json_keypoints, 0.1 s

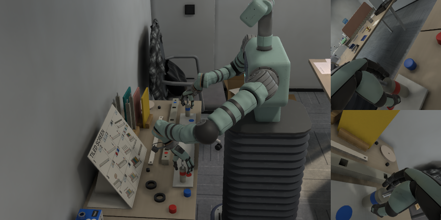R 365 -276 81, 0 0 -100, 82 -57 0, 43, tips 13 12 105, 18 67 105, 3 67 105. L 356 295 77, 0 0 -100, 94 -34 0, 43, tips 13 -11 104, 18 -67 105, 3 -67 105. Base. Camera 247 1645 1146, 11 -86 -49, -99 -10 -4
{"right": {"points": [364.6, -276.9, 201.4, 339.0, -258.4, 81.4, 390.6, -294.5, 81.4], "thumb": [13.0, 11.5, 104.6], "index": [18.0, 67.1, 105.4], "middle": [3.0, 67.1, 105.3]}, "left": {"points": [355.8, 294.6, 196.8, 385.8, 283.8, 76.9, 326.2, 305.3, 76.8], "thumb": [12.6, -11.0, 104.5], "index": [17.7, -67.3, 105.4], "middle": [3.1, -66.7, 105.1]}, "base": [0.0, 0.0, 0.000]}

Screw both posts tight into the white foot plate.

{"right": {"points": [365.2, -277.5, 201.8, 334.7, -268.5, 81.9, 395.3, -285.9, 81.8], "thumb": [12.9, 11.5, 104.6], "index": [17.9, 66.7, 105.4], "middle": [3.1, 67.1, 105.2]}, "left": {"points": [355.2, 293.9, 197.0, 386.8, 293.4, 77.0, 323.6, 294.4, 77.0], "thumb": [12.8, -10.3, 104.4], "index": [17.5, -68.0, 105.7]}, "base": [0.1, 0.2, 0.000]}
